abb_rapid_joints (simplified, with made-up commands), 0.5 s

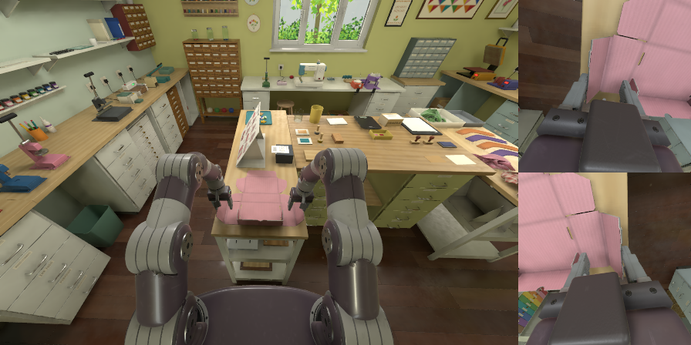R joints 1 51 -4 99 7 33 -6, 506 -182 64, 1 7 -100, -1 -100 -7, 61. L joints 0 41 20 81 6 39 -6, 513 172 64, -1 -7 -100, -2 -100 7, 61. Torso joints 770. Base. Camera 25 0 769, 72 0 -70, 0 -100 0
T_ROB_R: MoveAbsJ [1.1,51.2,-3.6,98.8,7.1,33.4,-6.3], v10, fine, tool0;
T_ROB_R: g_MoveTo 61.0;
T_ROB_L: MoveAbsJ [-0.3,40.9,19.9,81.2,6.0,38.8,-5.8], v10, fine, tool0;
T_ROB_L: g_MoveTo 60.8;
Set_torso [770.4];
Set_base [0.0,0.0,0.0];

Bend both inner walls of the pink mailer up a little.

T_ROB_R: MoveAbsJ [4.7,54.1,-3.3,95.3,7.8,33.7,-10.4], v80, fine, tool0;
T_ROB_R: g_MoveTo 44.5;
T_ROB_L: MoveAbsJ [3.0,44.4,19.5,77.9,6.5,38.7,-9.0], v80, fine, tool0;
T_ROB_L: g_MoveTo 45.3;
Set_base [0.0,-0.2,0.0];
